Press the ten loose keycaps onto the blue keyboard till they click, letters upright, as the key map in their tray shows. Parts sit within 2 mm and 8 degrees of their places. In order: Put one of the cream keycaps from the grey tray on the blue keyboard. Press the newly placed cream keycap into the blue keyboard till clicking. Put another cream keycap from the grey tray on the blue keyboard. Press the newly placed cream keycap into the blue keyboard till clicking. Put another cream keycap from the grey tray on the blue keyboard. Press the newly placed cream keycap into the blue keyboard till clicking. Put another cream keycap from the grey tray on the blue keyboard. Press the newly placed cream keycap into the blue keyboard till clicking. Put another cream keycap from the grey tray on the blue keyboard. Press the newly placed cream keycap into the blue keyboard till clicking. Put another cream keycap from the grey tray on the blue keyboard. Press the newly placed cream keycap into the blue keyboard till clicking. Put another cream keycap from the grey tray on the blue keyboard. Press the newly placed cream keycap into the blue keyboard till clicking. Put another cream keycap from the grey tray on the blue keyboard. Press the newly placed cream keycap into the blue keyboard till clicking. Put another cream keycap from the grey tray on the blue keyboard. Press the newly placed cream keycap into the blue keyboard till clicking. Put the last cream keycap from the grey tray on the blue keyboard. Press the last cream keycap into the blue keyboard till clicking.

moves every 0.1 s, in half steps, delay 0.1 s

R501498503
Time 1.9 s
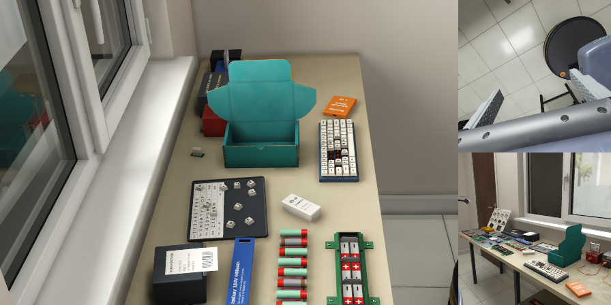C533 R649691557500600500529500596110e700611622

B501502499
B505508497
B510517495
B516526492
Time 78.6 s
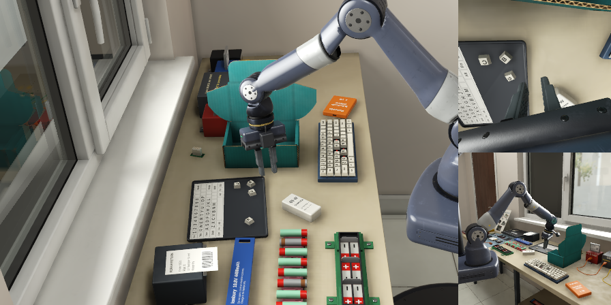C533 R503750605507598479595500530023e563638597

R456530474499488502500
R478526486499494502500
R493516495
R500508500
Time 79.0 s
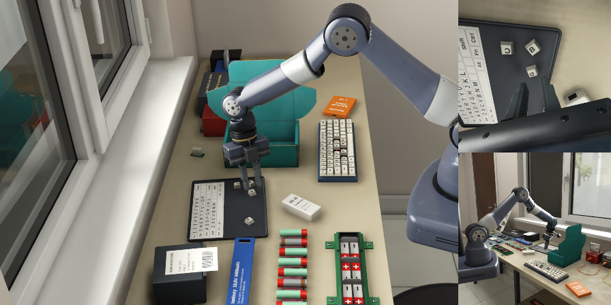C533 R494756600508598480593500538023e555647594

R502502501500500500500
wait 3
R504498501
hold
R504498501
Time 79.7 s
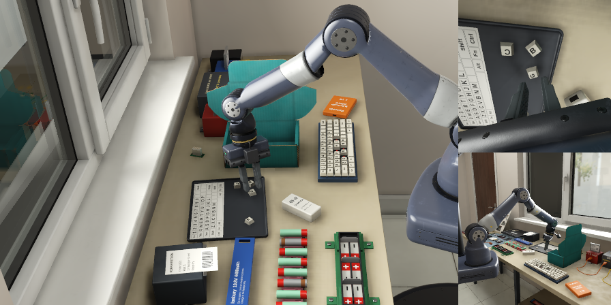C533 R495757600508598480593500538023e554648595

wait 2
R501506503
R501514503500498500500
R501518503
R502514501
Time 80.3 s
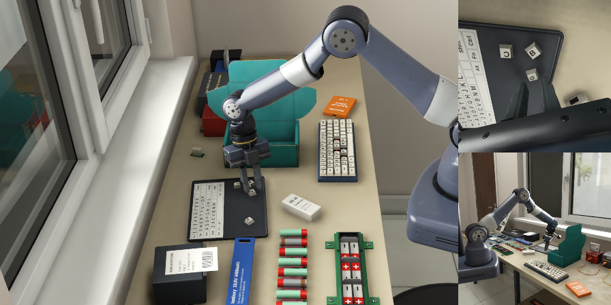C533 R494759600508598480592500539023e553649595

hold
R504502499
R502500501499500502489
hold
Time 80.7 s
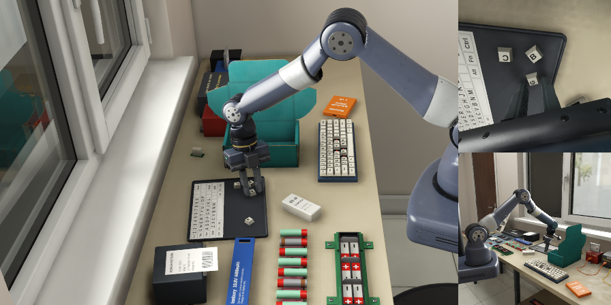C533 R495760600508598480592500539023e553650595

R502498501
hold
hold
hold
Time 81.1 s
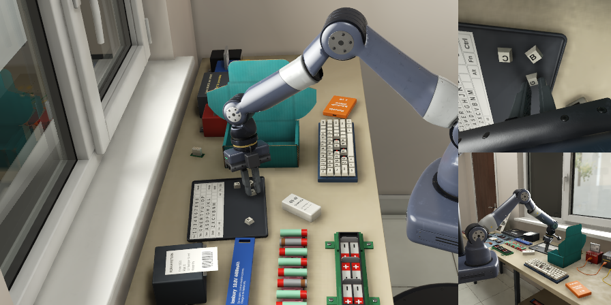C533 R495761600508598479592501539015e553650595

R504486499
R510470502
R527452514500504500500
R549444528500508500500
R572452541500514500500
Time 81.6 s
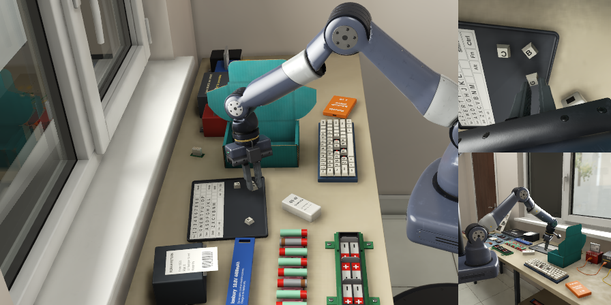C533 R497755601508598479593501538015e556645595

R589470549500518500500
R597484556500522500500
R597492556500522500500
R595496555501524498500
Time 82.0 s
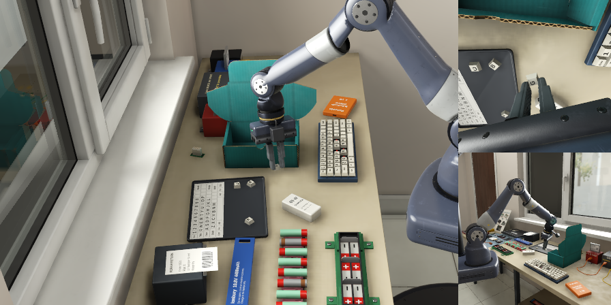C533 R514748612504598479597501525015e569634599

R595498555501524498500
R592498557500522500500
R592500558500522500500
R586502556500522500500
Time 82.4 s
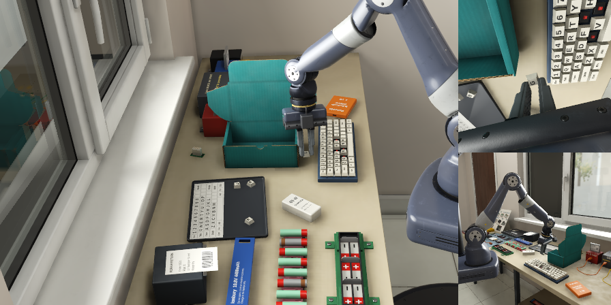C533 R537747626500598478600502506015e584627607

R580506554501520498500
R566514547501518498500
R547520534500512500500
R527520520500506500500
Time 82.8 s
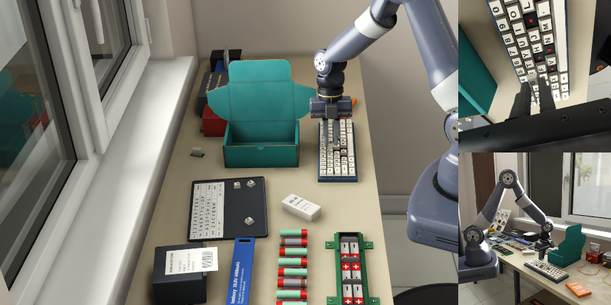C533 R551749636497598478600501493015e590626611

R510516508
R501508503
hold
hold
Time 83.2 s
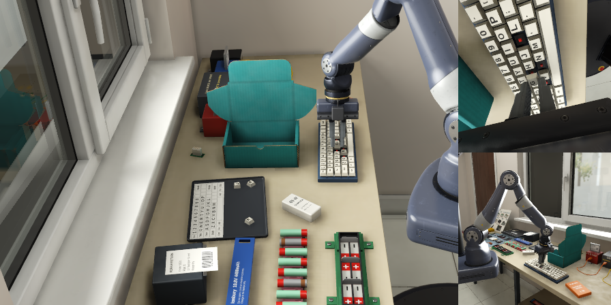C533 R555753639497597478599501490015e590627614

hold
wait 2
R498500499
hold
hold
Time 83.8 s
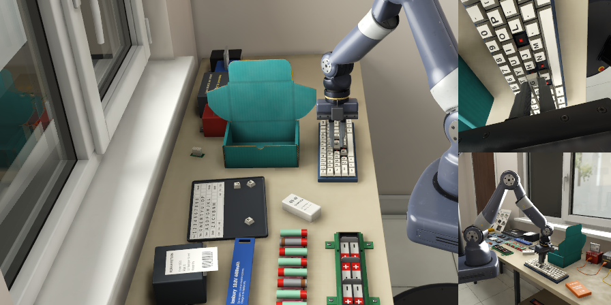C533 R554753639497598478599501490015e590628614

hold
R503506499
R503512499
R503512499
R502510501
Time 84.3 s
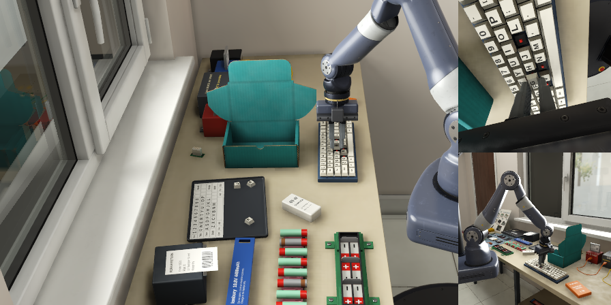C533 R554754638497597478599501490015e589628615

hold
R500502500500500500505
hold
hold
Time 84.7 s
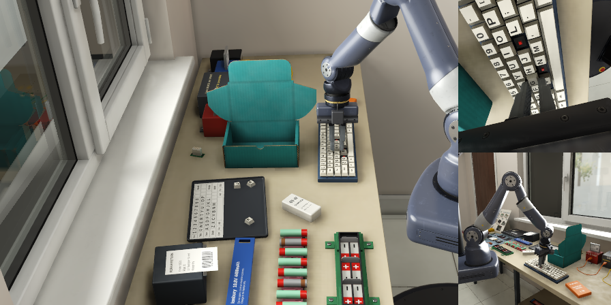C533 R554756639497597478599501490019e589629616

hold
hold
R503496499
R503494499
hold
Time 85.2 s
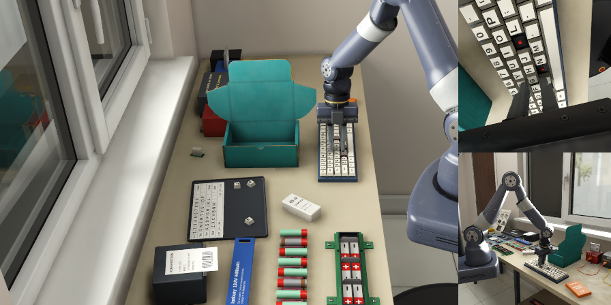C533 R555755638497597478599501490020e589629616

R500496500
R500498500
hold
R500500500500500500481
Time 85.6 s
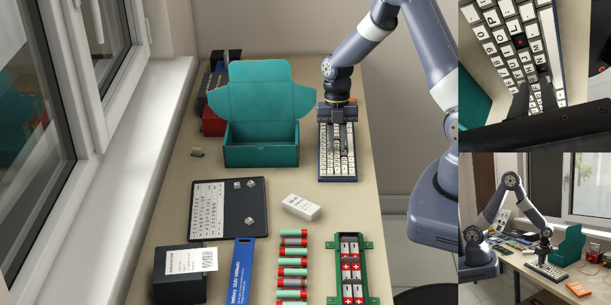C533 R554755638497597478599501490020e589629615

hold
hold
R503498499
R503500499
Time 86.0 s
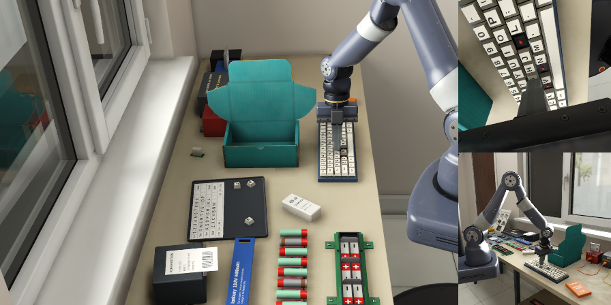C533 R554755639497597478599501490000e589629616

R500504500
R500508500
R500510500
R503514499
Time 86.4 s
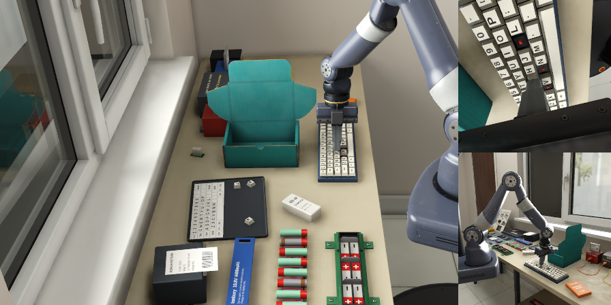C533 R554756639497597478599501490000e588629616

R501518498
R501522498
hold
hold
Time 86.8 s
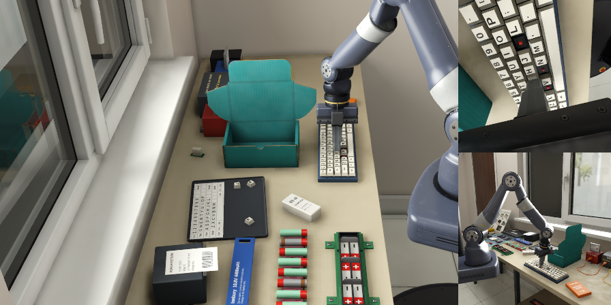C533 R554756639497598478599501490000e588629616

R501508496500498500500
R497494490500496500500
R478470477500490500500
R455452465500482500523
R432460454500472500500
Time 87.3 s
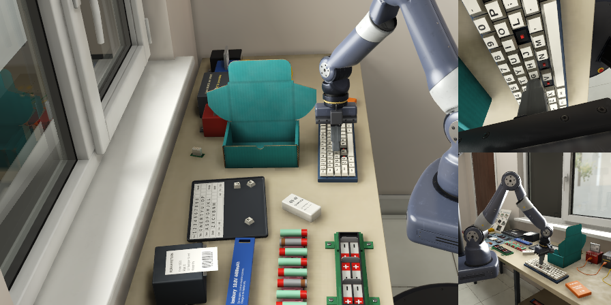C533 R551752635498598478600501495000e588627611

R415480448500464500500
R408492448500460500500
R407496452500460500500
R406498455500460500500
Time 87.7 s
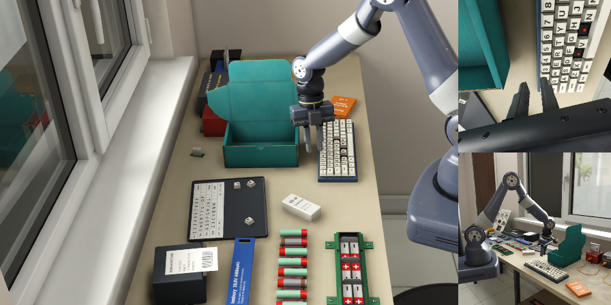C533 R535748626504598479598500518023e580629606

R408500460500464500500
R409502463500464500500
R410506466500466500500
R414512467499466502500
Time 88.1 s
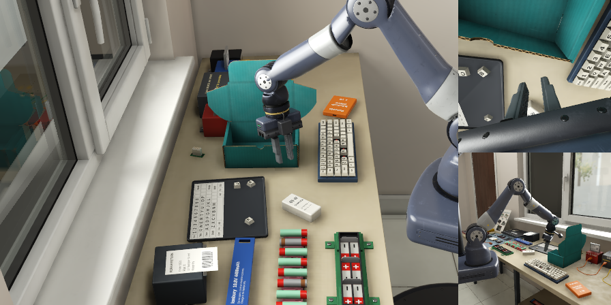C533 R512748616511598482587499549023e564639600

R419518471499468502500
R437526480500474500500
R457532489500482500500
R480526497
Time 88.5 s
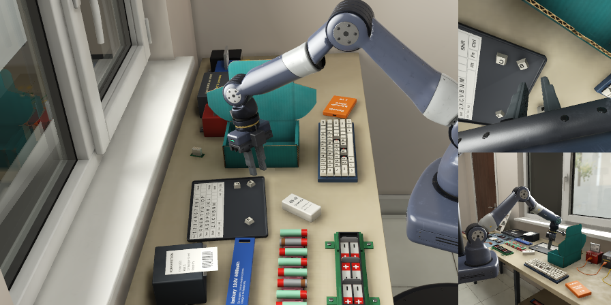C533 R496753610515598484575499566023e554650598

R495516502499498502500
R501508503
R501502503
hold
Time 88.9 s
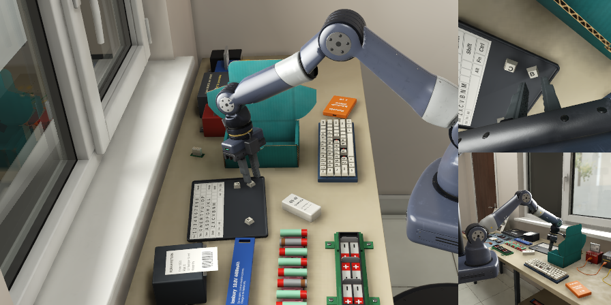C533 R494757610515598484573500568023e553652598

hold
hold
hold
R504498501
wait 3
R502506501
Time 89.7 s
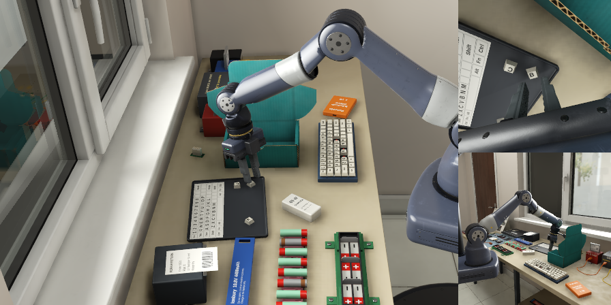C533 R495757611515598484573500568023e553652599

R502516501
R502518501
R502514501
R502506501499500502500
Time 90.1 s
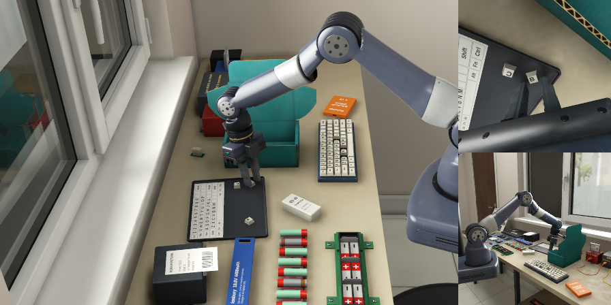C533 R495760611515598484573500568023e552653599

R502502501
hold
hold
R502498501500500500489
hold
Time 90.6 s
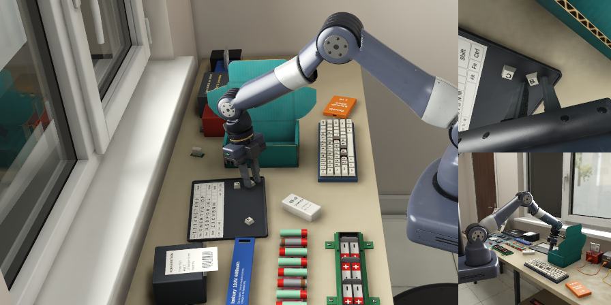C533 R495761611514598484573500568023e552654599

hold
hold
hold
hold
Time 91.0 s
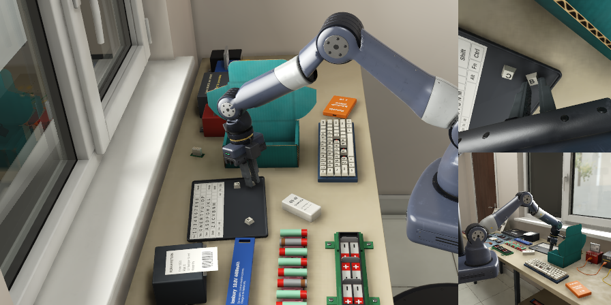C533 R495761611514598484573500568015e552654599

R504486499
R510472502
R532454512500498500500
R558446521500494500500
R585452529500488500500
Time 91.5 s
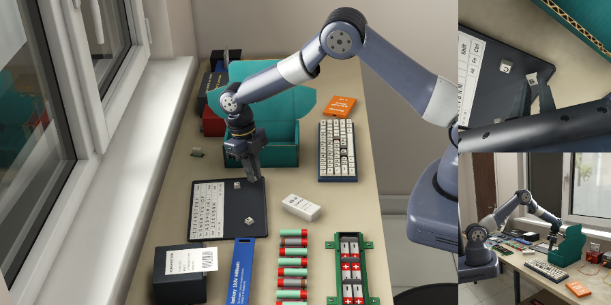C533 R497755612515598484573500568015e555649599

R603468533500482500500
R611484534500480500500
R608492530500480500500
R600496536501474498500
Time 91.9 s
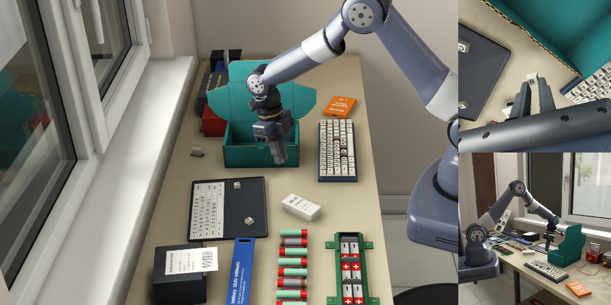C533 R518748618515598486565501576015e568636601

R596498547501468498500
R592502558500462500500
R592502563500456500500
R593502561501454498500
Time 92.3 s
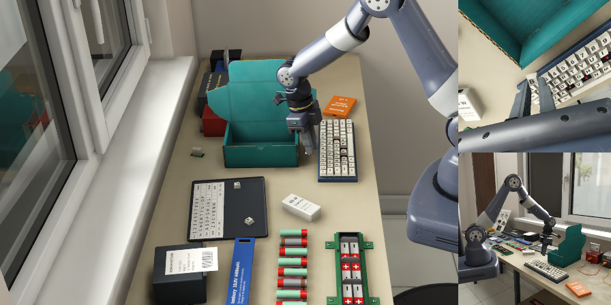C533 R541748630518598491542501591015e580629605

R591504554501458498500
R575512540501468498500
R559518530500476500500
R534518517500486500500
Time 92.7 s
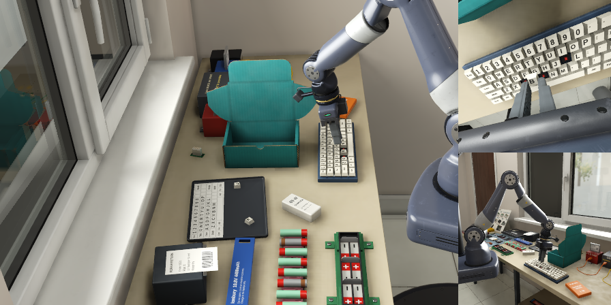C533 R557750640521598496517501599015e586627608

R515514505
R504508501
hold
hold
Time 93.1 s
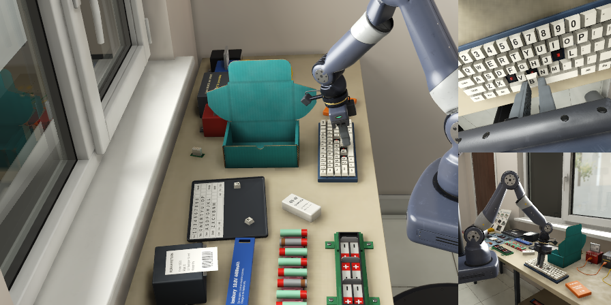C533 R562753642521598497511501599015e586627611

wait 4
R501500498
hold
hold
hold
R502506501
R502512501502498501500
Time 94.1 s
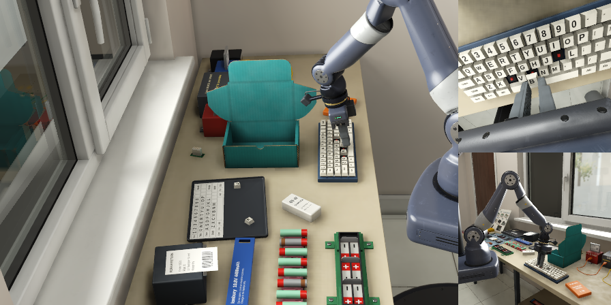C533 R562753642521598497511501599015e586628611

R502512501
R501508498
R503506499
R502502501500500500505
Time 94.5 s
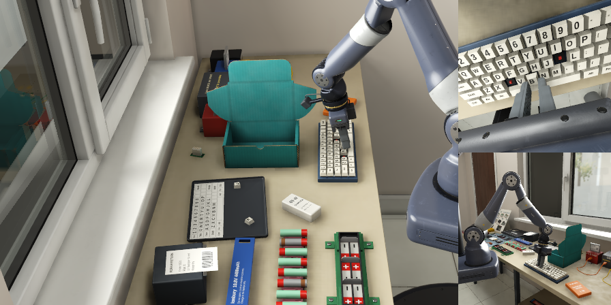C533 R562755642521598498510500599015e585628611

hold
hold
hold
hold
R501496498
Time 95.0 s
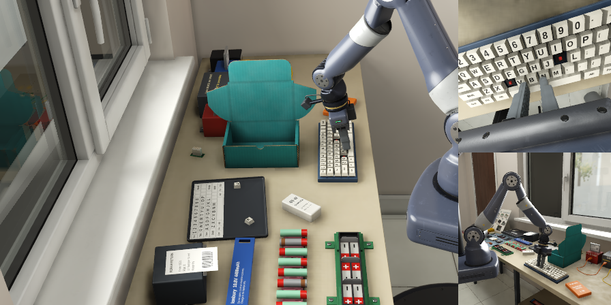C533 R562756642521598498510500599020e585629612

R501494498
hold
hold
hold
R502498501500500500481
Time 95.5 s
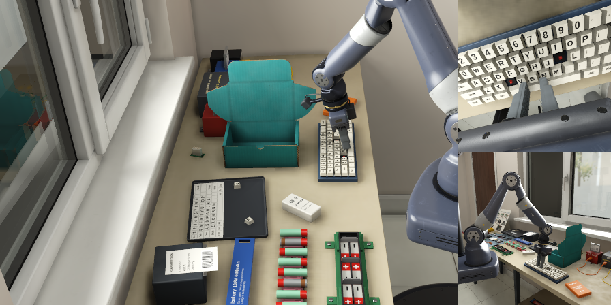C533 R562755642521598498510500599020e585628611

hold
hold
hold
hold
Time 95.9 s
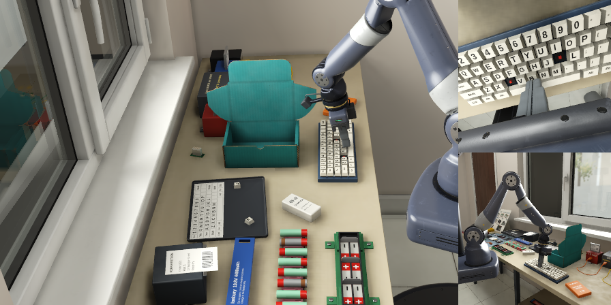C533 R562755642521598498510500599000e585628611

hold
R500502500
R502508501
R502510501
R503512499
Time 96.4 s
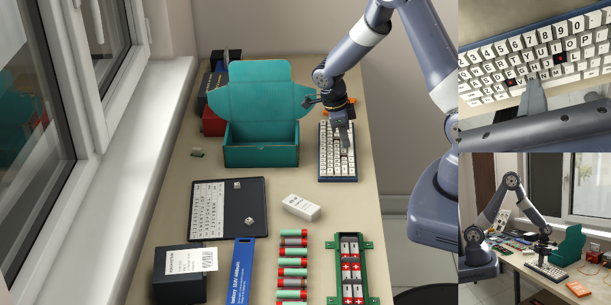C533 R562756642521598498510500599000e585629612

R503516499
R503520499
R503522499
hold
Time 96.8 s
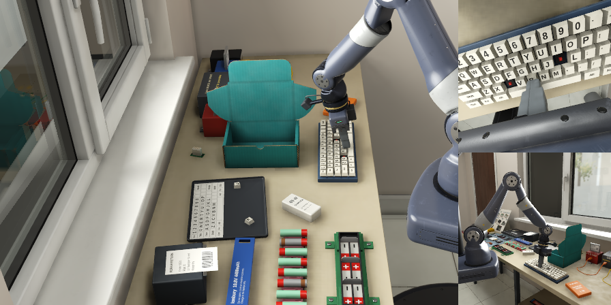C533 R562756642521598498510500599000e585629612

hold
R505508498
R505492493
R489470483499502497500
R468450471500502500523
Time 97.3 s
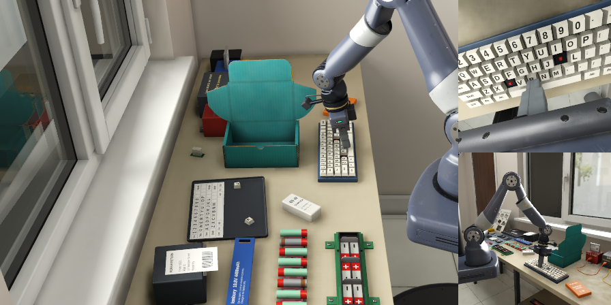C533 R562756642521598498510500599000e585628611

R442458460500500500500
R424478451500498500500
R415492446500496500500
R413494445500496500500
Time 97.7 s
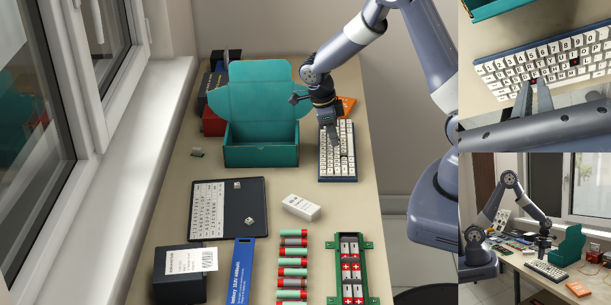C533 R548748632521598498510499600020e581627602

R409496450500496500500
R402498454499496502500
R395500460499496502500
R390502464497494501500
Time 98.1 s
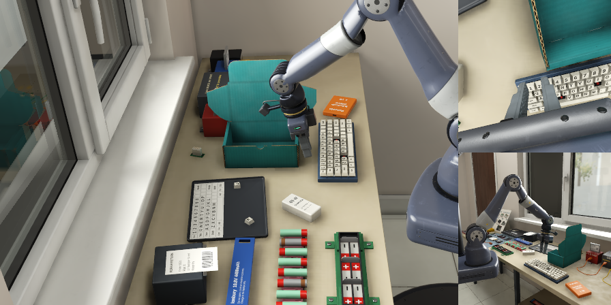C533 R527747621521598499507499600023e570633597

R387504470498494499500
R386508474500494500500
R388514475499494502500
R400520477499494502500
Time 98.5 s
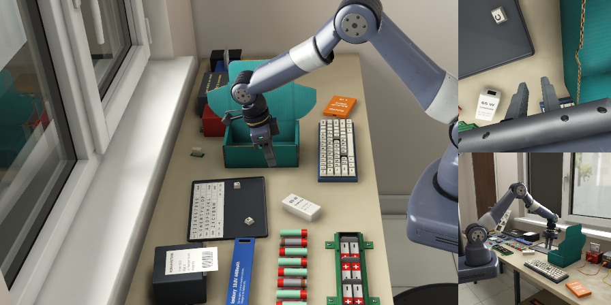C533 R503748615522598500502500600023e556646595

R421528482499494502500
R445534489
R470528495499498502500
R489518500
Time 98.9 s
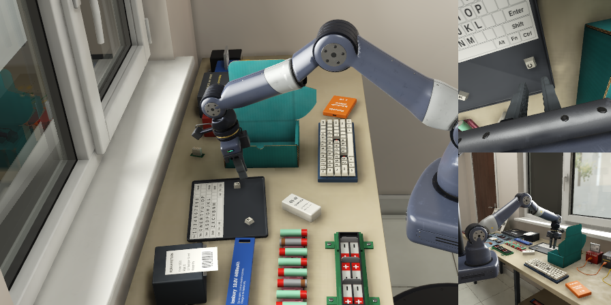C533 R488754611522598500499500600023e548657594

R499506504
R501502503
hold
hold
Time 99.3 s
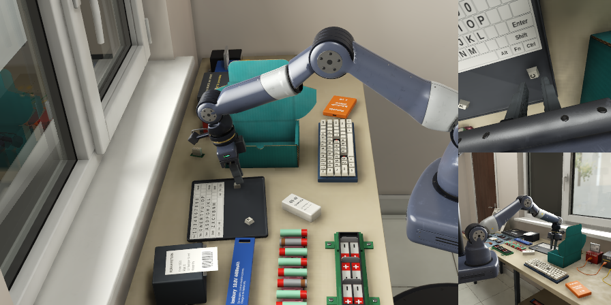C533 R486757611522598500498501600023e546660594

hold
hold
R504498501
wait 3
R502506501500498500500
R501514503500496500500
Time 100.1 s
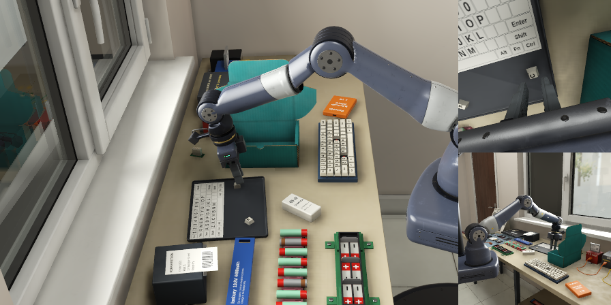C533 R486757611521598500498500600023e546660594

R501516503
R502514501
R500508500
hold
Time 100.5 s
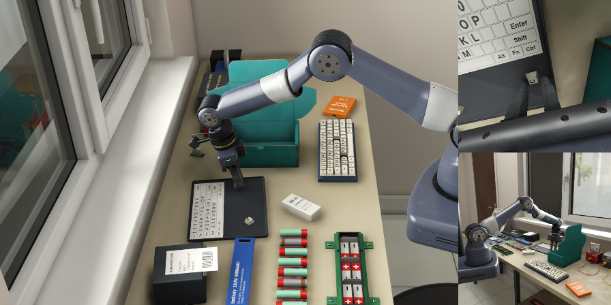C533 R486760612522598500497500600023e545662594

R502500501
R502500501502500501489
hold
R502498501500500500500
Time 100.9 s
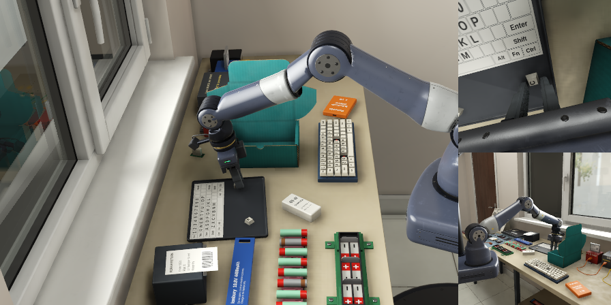C533 R486761612521598501497500600017e545662594

hold
hold
hold
R504484499
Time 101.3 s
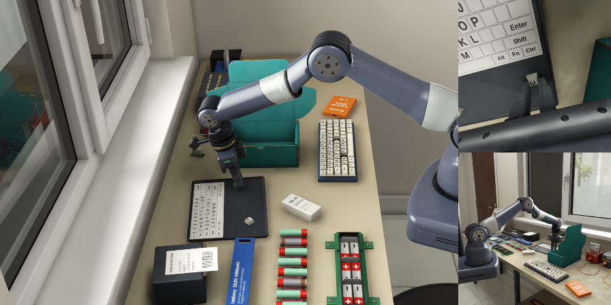C533 R486761612522598501497500600015e545662594

R510468502500502500500
R533452508500510500500
R560446515500524500500
R588454521500544500500
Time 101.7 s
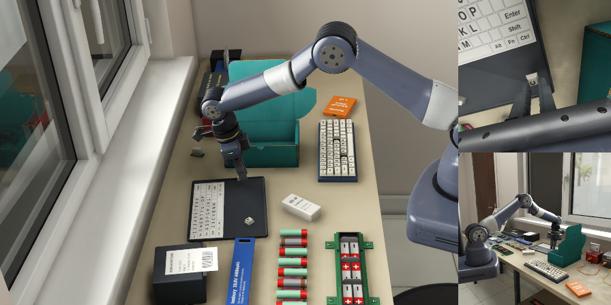C533 R492752613522598499505500600015e551653595

R606472525500562500500
R611486527500572500500
R611494527500578500500
R612498525500578500500
